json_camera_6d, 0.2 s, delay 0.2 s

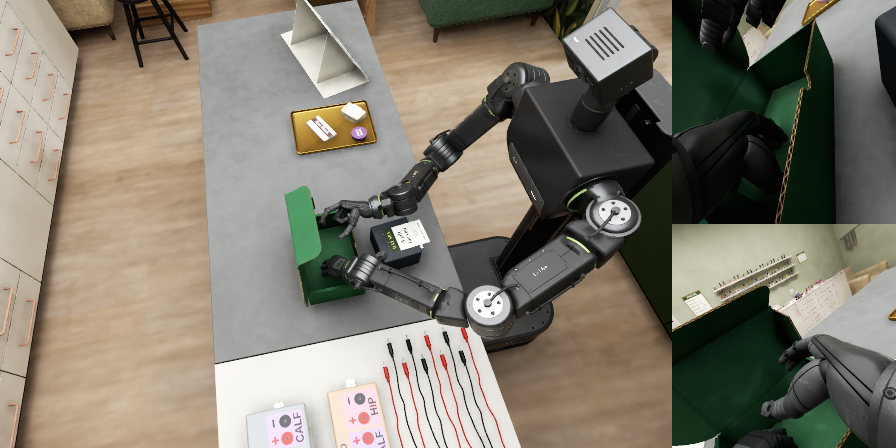R -9 11 1162, -64 77 -6, -74 -59 32, 52, tips 12 6 105, 20 72 105, 5 70 105, -8 34 55, -18 32 50. L 14 142 1238, 4 50 87, 77 53 -34, 46, tips 13 -11 104, 17 -71 105, 3 -69 105, -11 -70 102, -23 -72 92. Base. Camera 1156, -4 -50 -86
{"right": {"position": [-0.009, 0.011, 1.162], "rotation": [-0.213, -0.249, -0.945, -0.741, -0.590, 0.322], "gripper": 0.052, "thumb": [0.012, 0.006, 0.105], "index": [0.020, 0.072, 0.105], "middle": [0.005, 0.070, 0.105], "ring": [-0.008, 0.034, 0.055], "little": [-0.018, 0.032, 0.050]}, "left": {"position": [0.014, 0.142, 1.238], "rotation": [0.631, -0.685, 0.364, 0.775, 0.533, -0.340], "gripper": 0.046, "thumb": [0.013, -0.011, 0.104], "index": [0.017, -0.071, 0.105], "middle": [0.003, -0.069, 0.105], "ring": [-0.011, -0.070, 0.102], "little": [-0.023, -0.072, 0.092]}, "base": [0.000, 0.000, 0.000]}

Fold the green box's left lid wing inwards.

{"right": {"position": [0.002, 0.005, 1.172], "rotation": [-0.015, 0.210, -0.978, -0.929, -0.365, -0.064], "gripper": 0.045, "thumb": [0.012, 0.010, 0.105], "index": [0.020, 0.069, 0.105], "middle": [0.005, 0.069, 0.105], "ring": [-0.008, 0.034, 0.056], "little": [-0.018, 0.033, 0.049]}, "left": {"position": [0.016, 0.143, 1.236], "rotation": [0.631, -0.686, 0.363, 0.774, 0.527, -0.351], "gripper": 0.047, "thumb": [0.013, -0.009, 0.105], "index": [0.017, -0.069, 0.106], "middle": [0.003, -0.070, 0.106], "ring": [-0.011, -0.071, 0.102], "little": [-0.023, -0.073, 0.092]}, "base": [0.000, 0.000, 0.000]}
